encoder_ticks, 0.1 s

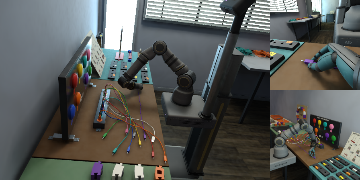R joints 29 47 32 106 -55 96 -128, 347 -164 11, -1 -77 -64, -100 2 0, 3, tips 13 28 105, 13 51 106, 6 37 62. Torso joints 450. Base. Camera 473 1201 734, -7 -88 -48, -99 2 12
2383,2586,2414,3249,1424,3143,586,3,13,28,105,13,51,106,6,37,62,450,0,0,2048

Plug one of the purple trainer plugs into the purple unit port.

2383,2587,2413,3248,1424,3142,586,0,13,32,104,13,47,104,6,37,62,450,0,0,2048
